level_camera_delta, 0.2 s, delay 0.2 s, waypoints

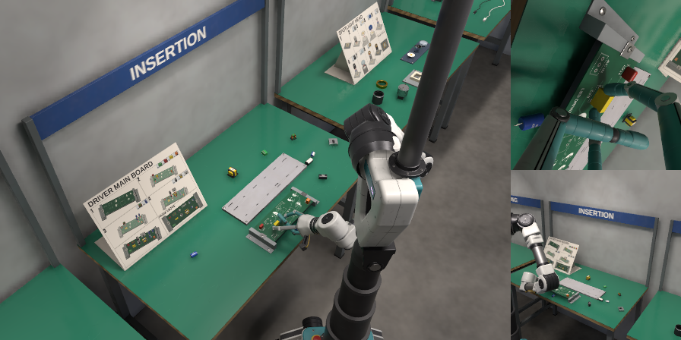R 89 1470 1138, -59 65 49, -50 -76 41, 48, tips 0 53 154, 17 8 202, -18 8 203. Base. Camera 1513, 0 71 70, 100 0 0

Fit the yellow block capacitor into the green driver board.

R500505500500500500485t500500500i493498498m508498498 B500500500
